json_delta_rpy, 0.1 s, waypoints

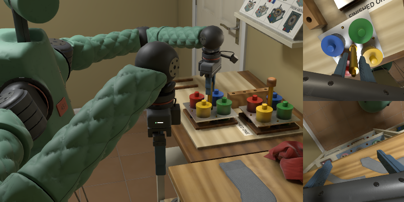R 447 -425 1124, 0 0 -100, 0 100 0, 110. L 659 256 972, -1 0 -100, -47 -88 1, 27. Base. Camera 436 -1180 1603, 0 91 -42, 100 -1 -4

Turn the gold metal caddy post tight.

{"right": {"position": {"x": 0.5, "y": 0.1, "z": -0.3}, "rotation": {"roll": -0.1, "pitch": 0.0, "yaw": 0.0}}, "left": {"position": {"x": 0.5, "y": 0.7, "z": 0.8}, "rotation": {"roll": 0.1, "pitch": 0.0, "yaw": 9.6}}, "base": {"forward": -0.1, "left": 0.1, "turn_left": 0.1}}
